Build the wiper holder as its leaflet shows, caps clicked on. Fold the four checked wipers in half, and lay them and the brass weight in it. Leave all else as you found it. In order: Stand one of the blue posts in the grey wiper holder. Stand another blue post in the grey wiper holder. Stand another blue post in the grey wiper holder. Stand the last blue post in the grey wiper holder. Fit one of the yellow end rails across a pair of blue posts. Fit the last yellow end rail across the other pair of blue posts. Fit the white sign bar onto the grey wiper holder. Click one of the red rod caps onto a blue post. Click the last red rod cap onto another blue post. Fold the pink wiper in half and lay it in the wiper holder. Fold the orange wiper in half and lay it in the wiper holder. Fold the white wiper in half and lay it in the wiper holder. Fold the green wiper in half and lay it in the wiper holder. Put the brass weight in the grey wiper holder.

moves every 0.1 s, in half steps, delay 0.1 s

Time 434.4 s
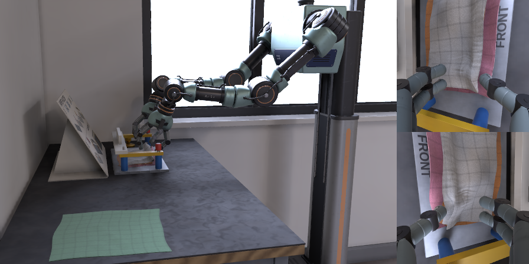C511 R445593665472591468409465478043t500470645i512529646m488530646e537539710 L455593623461591516591536522043t500531645i512470646m488471646e558541622

R516452506503500497500 L516454503
R519456509505502491500i500501500 L520456504499502492500t500501500
R525460511508502485500 L523460507499502483500
R526462513509502481500 L523462507500500479500
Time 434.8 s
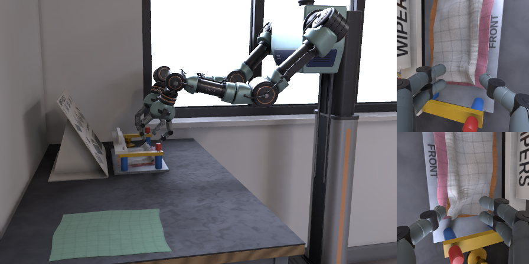C511 R449584666476592470407469478045t500468645i512530647m488531647e538540709 L459584624465592516593532521045t500531646i512469647m488470646e558542623

R526464513509502481500 L526464507500500479500
R528466514509504481500 L529466507499502480500
R529466512510504482500 L527464505499502480500
R529464512509502484500 L527466505499500480500
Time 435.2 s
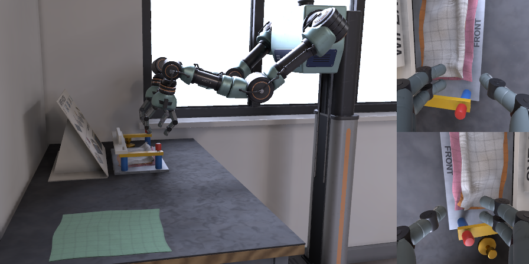C511 R454578669488596476404483479045t500468645i512531647m488531647e536537708 L464577625479596516596518520045t500532646i512469647m488469646e555538624

R526468513509502484500 L524470506499500480500
R520478510506502487500 L520478504499500486500
R516482506504502490500 L514480505499502489500
R510490504502500494500
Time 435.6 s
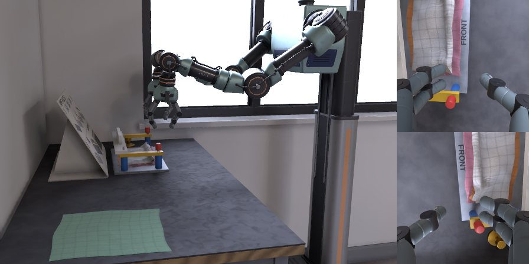C511 R459572671497598482402493480045t500468645i512531647m488531647e534534707 L468572626490598515598507521045t500532646i512469647m488469646e551534624

L506494502
hold
hold
hold
B501503500
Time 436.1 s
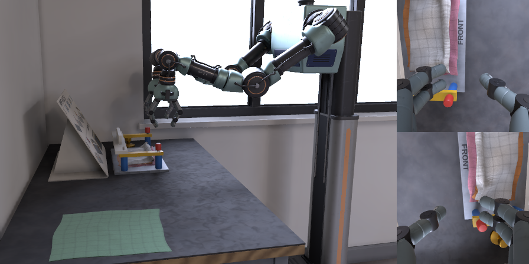C511 R459571671499598483402495480045t500468645i512531647m488531647e534533706 L469571626492598515598505520045t500532646i512469647m488469646e551533624

B503509500
B505516500
B507523500
B508530501
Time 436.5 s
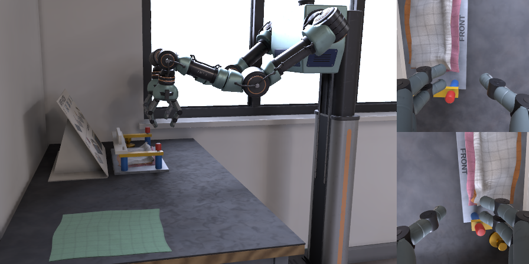C511 R459571668499598482402495480045t500468645i512531647m488531647e533533703 L468571622492599515598505520045t500532646i512469647m488469646e550533621

B511537501
L504498496 B512542500
B514547500
B515552501
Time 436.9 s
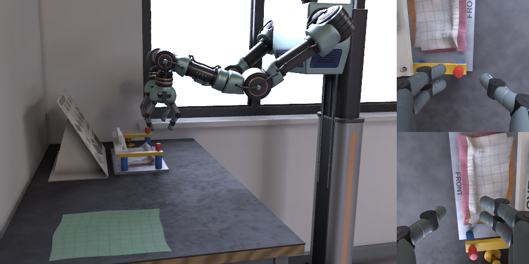C511 R458571651499598482402495479045t500468645i512531647m488531647e532533688 L467571606492599515598505520045t500532646i512469647m488469646e549533606

B517557501
B518561501
B519564501
B521569501
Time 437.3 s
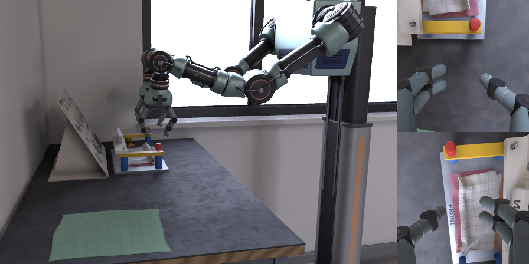C511 R456571626499598482402495479045t500468645i512531647m488531647e530533665 L466571580492598515598505520045t500532646i512469647m488469646e548533582

B522571500
B522573501
B522574501
B522575501
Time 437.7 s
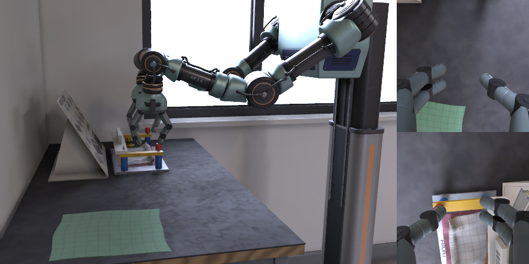C511 R453572595499598483402495479045t500468645i512531647m488531647e528533635 L463572550492598515598505520045t500532646i512469647m488469646e546533553

B522575501
B521572501
B521571501
B521569501
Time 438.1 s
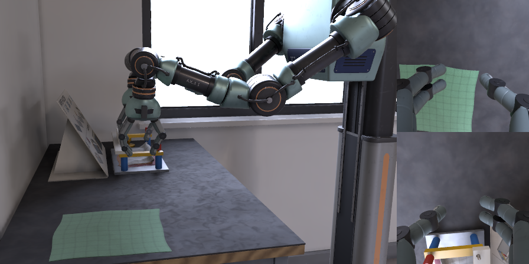C511 R451571562499598483402495479045t500468645i512531647m488531647e526533602 L461571517492598515598505521045t500532646i512469647m488469646e543533520

R503498503 B520567501
B519564501
B517560501
B516556501
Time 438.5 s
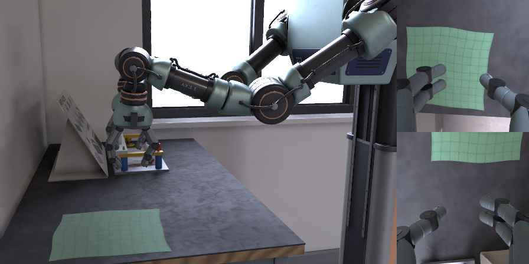C511 R449572534499599483402495478045t500468645i512531647m488531647e523533573 L459572489492598516598505521045t500532646i512469647m488469646e542533491

B516552500
B514545500
B512541500
B510534501
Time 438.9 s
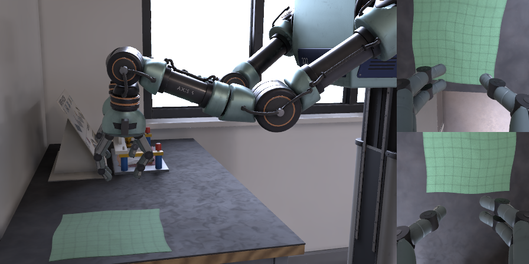C511 R448571512499599483403495478045t500468645i512531647m488531647e522533551 L458572467492598516598505521045t500532646i512469647m488469646e540533469

B508528501
B506521500
B504514500
B502507500
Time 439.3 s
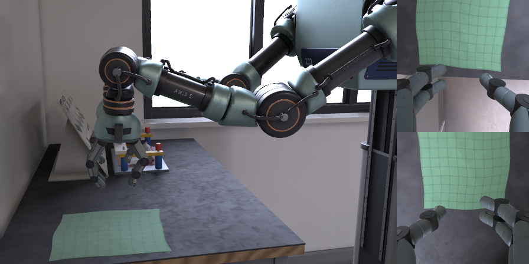C511 R447571500499599483403495478045t500468645i512531647m488531647e521534538 L457571455492598516598505521045t500532646i512469647m488469646e540533456

hold
hold
hold
hold
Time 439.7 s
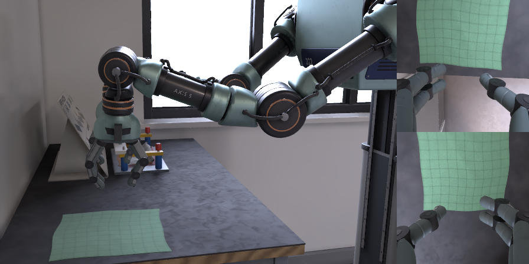C511 R447571500499598483403495478045t500468645i512531647m488531647e521534536 L457571455492598515598505521045t500532646i512469647m488469646e539533454

hold
R503500500 L501500499
R501510501e496508502 L503510500e497508497
R503526503e496524502 L503526503e497526497
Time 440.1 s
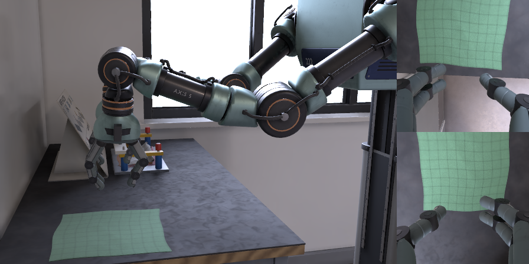C511 R447572500499598483403495478045t500468645i512531647m488531647e521533536 L457572455492598515598505521045t500532646i512469647m488469646e539533454

R504540501e497538500 L504542501e499538499
R503548500e497540500 L501548501e499540499
R501548499e497540500 L503548500e499540499
R503538500e496538502 L503538500e497538497
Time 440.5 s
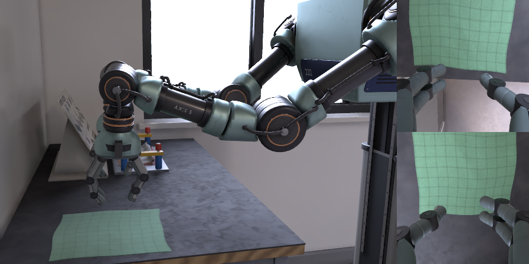C511 R447581500499598483403495478045t500468645i512531647m488531647e521541536 L457581455492598515598505521045t500532646i512469647m488469646e540541454

R503522503e494532500 L503522500e494532498
hold
hold
hold
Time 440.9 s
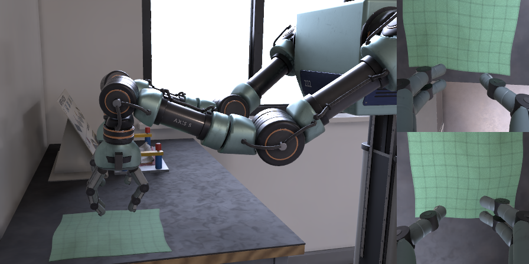C511 R447585500499598483403495478045t500468645i512531647m488531647e521548536 L457585455492598515598505521045t500532646i512469647m488469646e539548454

R503500500
hold
R501504501i500499499m500498499 L500504503t500499499i500502499
R500510503503502500500t500504499i500496499m500496499 L499510504499500499500t500495499i500504499m500503500
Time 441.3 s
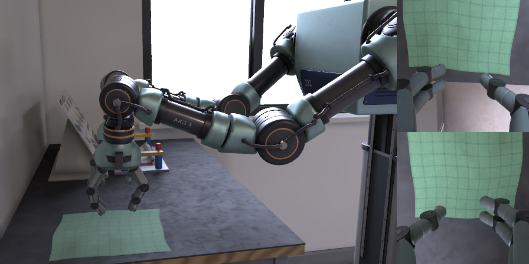C511 R447585500499598483403495478045t500468645i512531647m488531647e521547536 L457585455492598515598505521045t500532646i512469647m488469646e539547454

R498520506506502500500t500503500i500496500m500496500 L495520509496502499500t500497500i500504500
R495528509506502500500t500502500i500498500m500498500 L492528512494502498500t500498500i500502500m500502500
R492536512508502499500t500506499i500496499m500495499 L488536513493502496500t500494499i500505499m500505499
R494540513508504499500t500501500i500499500m500499500 L487540515491502495500t500499500i500501500m500501500
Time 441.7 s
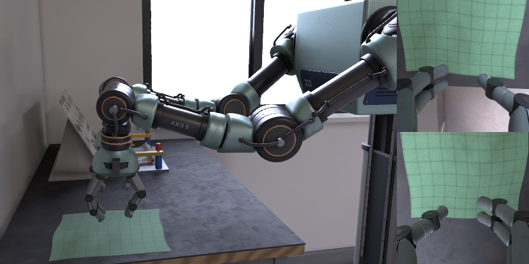C511 R446590501499599486402496479039t500471645i512527646m488527646e521547536 L456590457494599512598504520039t500528645i512473647m488472646e538546455

R494542510510504501500t500504499i500496499m500496499 L487542515491502498500t500495499i500504499m500504499
R495546512510504501500t500499501i500500501m500501501 L488544513491502498500t500502501i500499501m500500501
R496544507507502501500i500501501 L492542509493502499500
R499540504506502500500 L499540504494502498500
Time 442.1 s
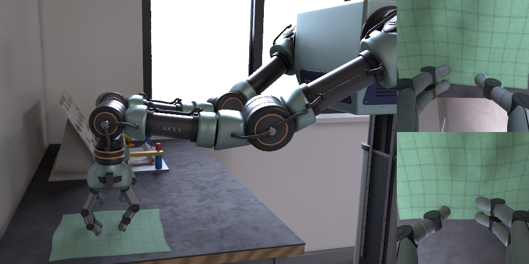C511 R444600504499600493402498482034t500474645i512525646m488525646e520546537 L452600459497600506598502518034t500526645i512475646m488474646e535541457

R501534501m500501500 L503536503i500499500
R503526500503500500500 L503526500497500500500
R504516501 L504516498
R504506501501500501500 L504506498
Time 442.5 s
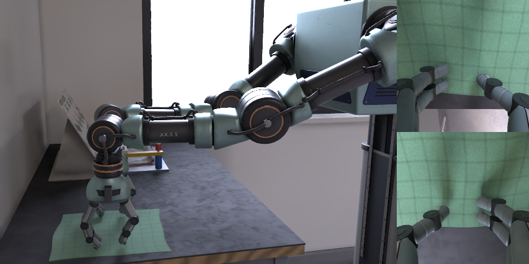C511 R444607504500600496402499482036t500473645i512526647m488526647e518545537 L452607460498600504598501518036t500527646i512474647m488474647e533537456

hold
hold
L504496501
hold
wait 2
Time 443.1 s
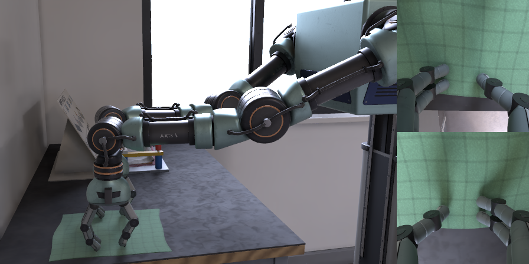C511 R444607504499600496402499482036t500473645i512526647m488526647e519545536 L452607460498600504598502518036t500527646i512474647m488474647e533537456

L507496501
hold
hold
hold
L503498500
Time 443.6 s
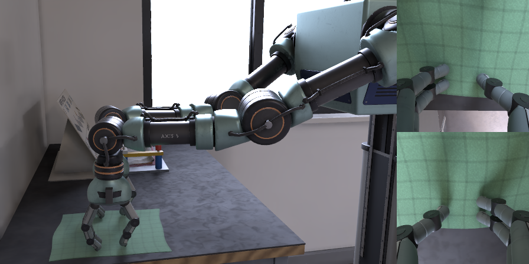C511 R444607504499600496402499482036t500473645i512526647m488526647e519545536 L452607460498600504598502518036t500527646i512474647m488474647e533538457

hold
R503500500 L503500500
L504502501
R503502500 L506502500
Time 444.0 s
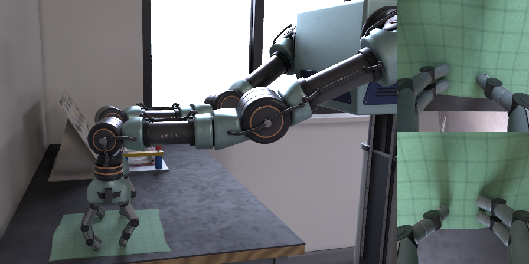C511 R444608504499600496402499482036t500473645i512526647m488526646e519545536 L452608460498600504598502518036t500527646i512474647m488474647e533537456

hold
L506502500
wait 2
Rm500501501
Lm500500499
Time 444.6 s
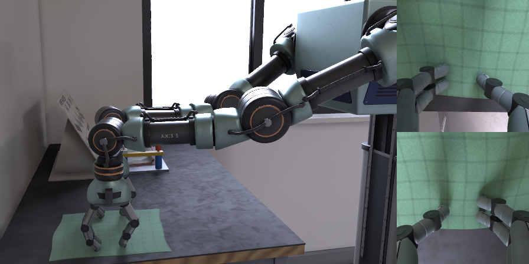C511 R444608504499600496402498482036t500473645i512526647m488526647e518544536 L452608460498600504598502518036t500527645i512474647m488473646e533537456

hold
Lt500501500
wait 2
R504504501m500502501 L503500500499500499500m500500501
R504502501499500501500 L503500500500500497500
Rt500499501 Lt500502501
R504502501500500503500 L506502500
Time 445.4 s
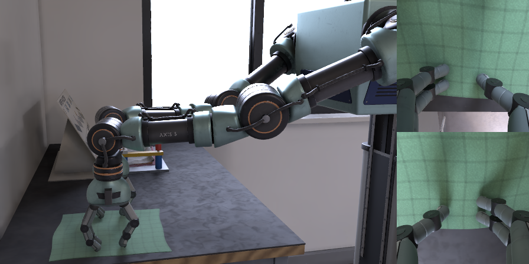C511 R444608504498600496402498482036t500473645i512526647m488526647e519545536 L452608460499600504598501518036t500527645i512474647m488474646e531534456

Rt500499500m500503500
hold
Rt500505500i500494500m500494500 L506500500t500495500i500505500m500504500
Rm500494500
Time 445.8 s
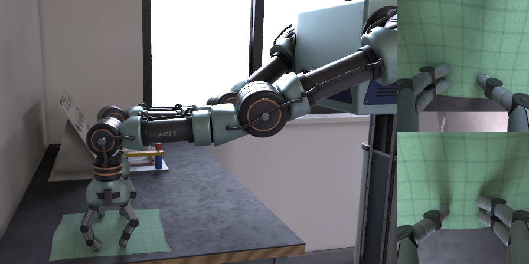C511 R444608504497600496402497482037t500473645i512526647m488527647e520546536 L452608460499600504598501518036t500528646i512474647m488474646e531534456

L506502500t500494500i500505500m500505500
Rt500506500i500494500m500493499 Lt500495500i500505500m500505500
Rt500506500i500494500m500493500 Lt500495500i500505500
R501502501t500506500i500494500m500494500 Lt500494500i500505500m500502500
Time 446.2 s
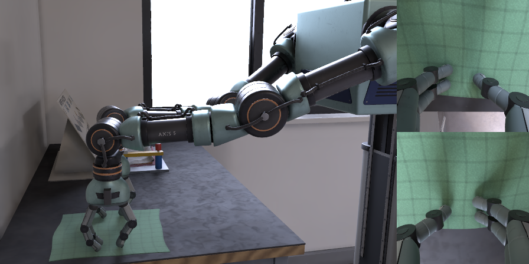C511 R444608504497600496402497482029t500476646i512520647m488523647e520546536 L452608460498600504598501518027t500522646i512479647m488476647e531534456

Rt500507500i500494500m500494500 L507502501t500494500i500505500m500501500
R500502500t500507499i500494500m500493499 Lt500494500i500505500
Rt500508499i500494500m500493500 Lt500494500i500505500
Rt500508499i500494500m500494500 Lt500494500i500505500
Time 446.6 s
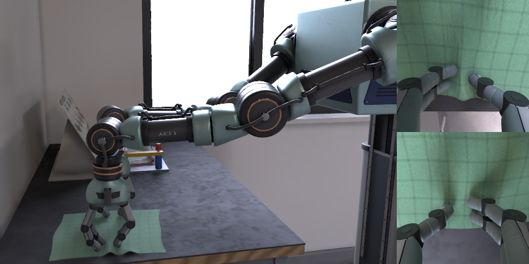C511 R444607504498600496402497482018t500480647i512513647m488515647e520546536 L452608460498600504598501518018t500515646i512485647m488475647e531534456

R501500501t500507499i500494500m500495500 Lt500494500i500506500
R501500501t500507499i500494499m500494499 Lt500498499i500506499
Rt500506499i500494499m500493499 L506500500i500504499
R501502501t500506500i500494500 Lt500494497i500505498m500504499
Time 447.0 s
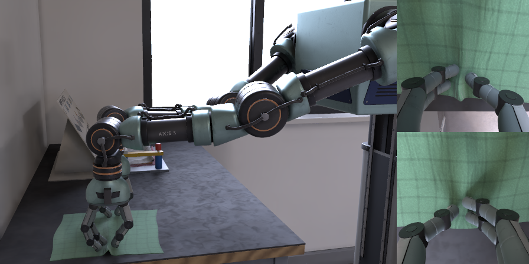C511 R444607504497600496402497482004t500487646i512506647m488510647e520546536 L452608460498600504598501518013t500511646i512487648m488476647e531534456

Rt500500499i500495500m500495500 Lt500490496i500508497m500507498
Rm500495500 L507500501t500488495i500510496m500509497
Rt500499499m500495500
R503500500t500505499i500498499m500498499 L504500501
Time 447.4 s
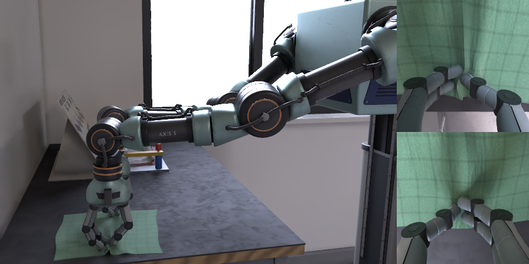C511 R444608504497600496402497482000t500488645i512501647m488504647e520546536 L452608460499600504598500518000t500504643i512491646m488482645e531534456

Rt500510497i500495497m500497497 L506500500m500502500
Rt500512495i500493496m500495496
R504500501t500510496i500493496
Rm500495498 Lm500501500
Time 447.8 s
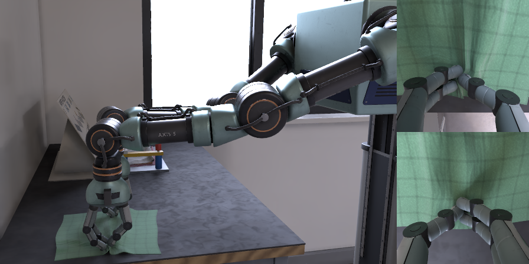C511 R444608504497600496402497482000t500493644i512500646m488501645e520546536 L452608460499600504598500518000t500502642i512492646m488486644e531534456

R501500501 L506500500
hold
R503502500
Ri500493497
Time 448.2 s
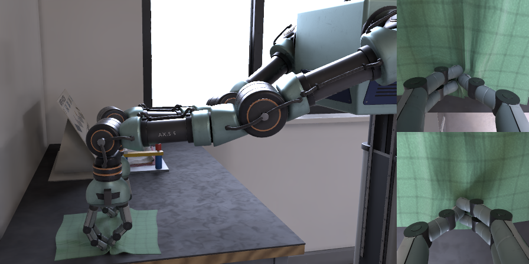C511 R444608504497600496402497482000t500493644i512499646m488501645e520546536 L452608460499600504598500518000t500502642i512492646m488486644e531534456

hold
L506502500
hold
R503500500 L506500500t500495499
hold
Lt500495498i500508497
R503502500 Lt500495498m500502500
Li500509497
hold
hold
Lt500494498
R503500500
hold
Lt500494497i500510496m500503499
R503502500
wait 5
R503500500 L507500498
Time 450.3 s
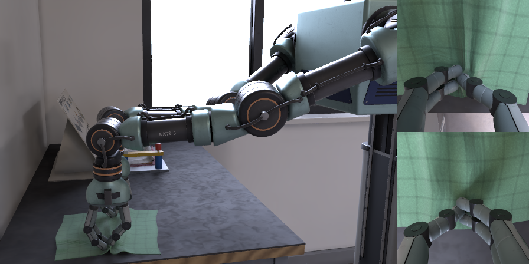C511 R444608504497600496402497482000t500493644i512499646m488501645e520546536 L452608460499600504598500518000t500501643i512491646m488487645e531534456

hold
hold
R503502500
hold
hold
R503500500
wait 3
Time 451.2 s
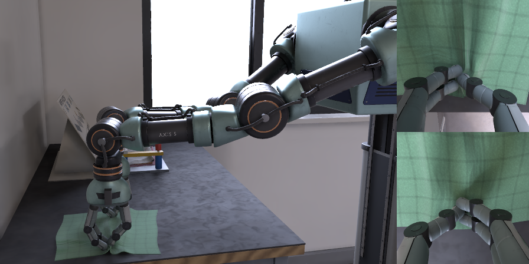C511 R444608504497600496402497482000t500493644i512499646m488501645e520546536 L452608460499600504598500518000t500501643i512491646m488487645e531534456

R503494500 L506498500
R503490500 L506494500
R503484500 L506488500
R504482501 L504484501
Rt500500499i500502499m500504500 L504480501
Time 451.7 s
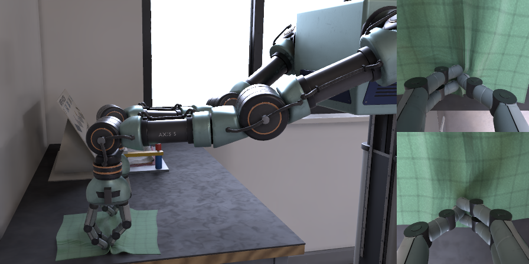C511 R444606504497600496402497482000t500494644i512499646m488501645e520546536 L452607460499600504598500518000t500501643i512491646m488487645e532535456

R501492501t500485501i500517501m500519502 L504478501
Rt500476502i500531501m500528502 L504478501
R501494501t500476501m500526501 L504480501
Rt500485500i500520500m500517500 L504484501
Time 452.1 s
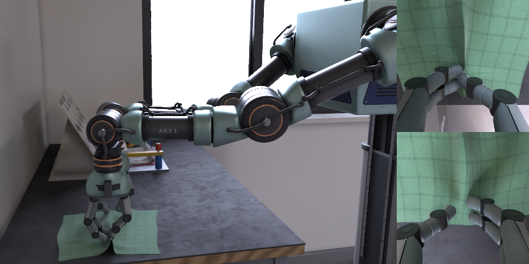C511 R444605504497600496402497482025t500477646i512519647m488520647e520546536 L452603460499600504598500518000t500501643i512491646m488487645e532536457

R504494501 L504488501
hold
R503494500i500501500
hold
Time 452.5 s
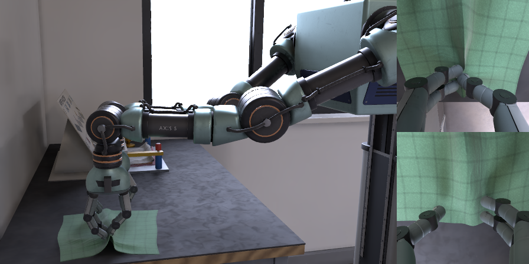C511 R444604504497600496402497482048t500467645i512532647m488532647e520546536 L452601460499600504598500518000t500501643i512492646m488487645e533537457

R503494500
hold
R504494501 L504496501
R501494501
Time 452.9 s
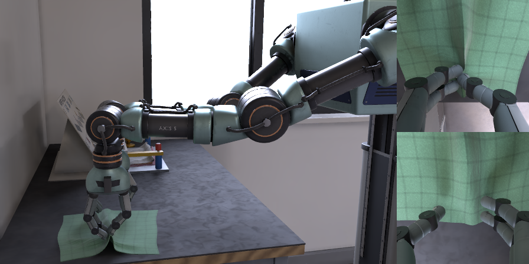C511 R444604504497600496402497482048t500467645i512532647m488532647e520546536 L452602460499600504598500518000t500501643i512492646m488487645e533537457

R501494501
R501494501
hold
R504496501
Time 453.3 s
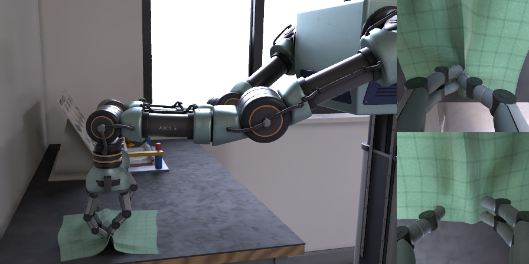C511 R444603504497600496402497482048t500467645i512532647m488532647e520546536 L452601460499600504598500518000t500501643i512492646m488487645e533537457

hold
hold
R503496500
hold
hold
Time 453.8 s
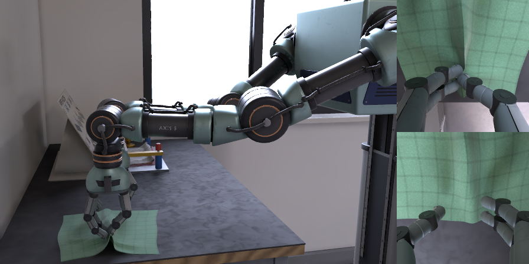C511 R444603504497600496402497482048t500467645i512532647m488532647e520546536 L452601460499600504598500518000t500501643i512492646m488487645e533537457

R503504500
R503508497499498499500
R501512496
R500514494500498497500
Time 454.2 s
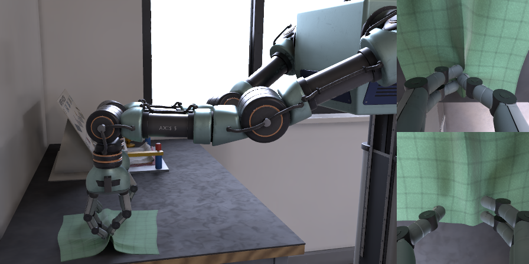C511 R444604504498600495402497482048t500467645i512532647m488532647e520546536 L452601460499600504598500518000t500501643i512492646m488487645e533537457

R500514494
R501510496
hold
hold
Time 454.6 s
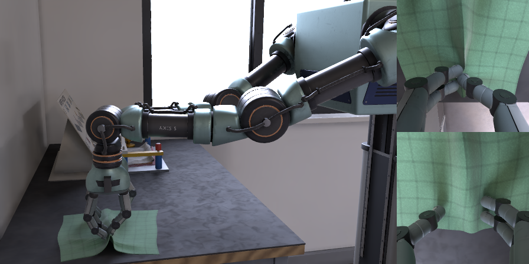C511 R444607503500600496402499481048t500467645i512532647m488532647e518543536 L452601460499600504598500518000t500501643i512492646m488487645e533537457

hold
R503498500
hold
R503500500
R503502500
hold
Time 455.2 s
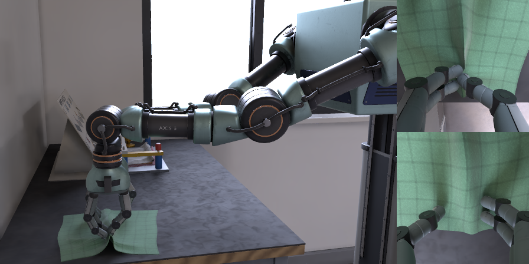C511 R444608502499600495402498481048t500467645i512532647m488532647e518543536 L452601460499600504598500518000t500501643i512492646m488487645e533537457

R504502501
hold
R504502501
hold
hold
Rm500502501
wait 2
Rt500504501i500495500m500496501
Rt500505500m500495500
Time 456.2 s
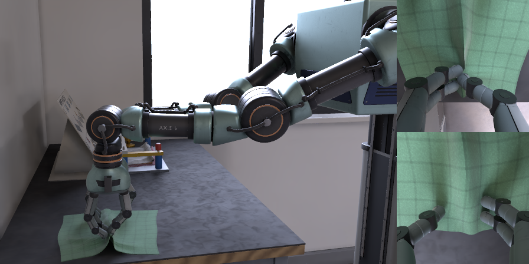C511 R443608502499600496402498481048t500467645i512532647m488531646e518543536 L452601460499600504598500518000t500501643i512492646m488487645e533537457

Ri500495500m500495500
Rt500506500i500495500m500494500
Rt500505500i500495500
Rt500505500i500495500
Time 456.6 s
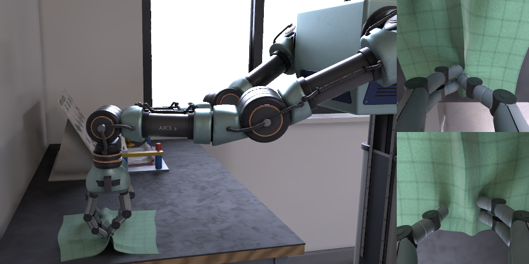C511 R443608502498600495402498481038t500472646i512526647m488529647e518543536 L452601460499600504598500518000t500501643i512492646m488487645e533537457

Rt500505500i500495500m500494500
Rt500505500i500495500m500498500
Rt500505500i500494500
Rt500505500i500494500m500499499
